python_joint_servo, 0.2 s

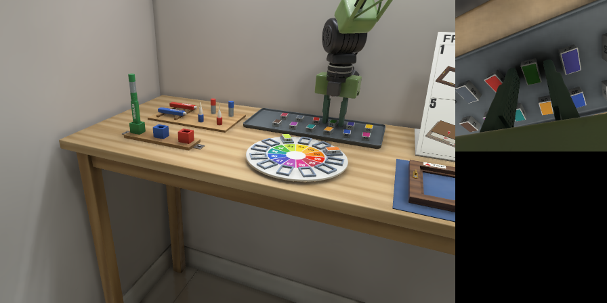R joints 4 56 79 0 45 39, 1015 -63 8, 0 0 -100, -69 -73 0, 34. Torso joints 621. Base. Camera 136 429 361, 89 -19 -41, -21 -98 0
arm.servo_j([0.066, 0.985, 1.376, 0.001, 0.782, 0.689])
arm.gripper.move(0.034)
torso.move(0.621)
base.move(0.000, 0.000, 0.000)

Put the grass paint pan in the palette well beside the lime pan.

arm.servo_j([0.066, 0.986, 1.376, 0.001, 0.781, 0.689])
arm.gripper.move(0.012)
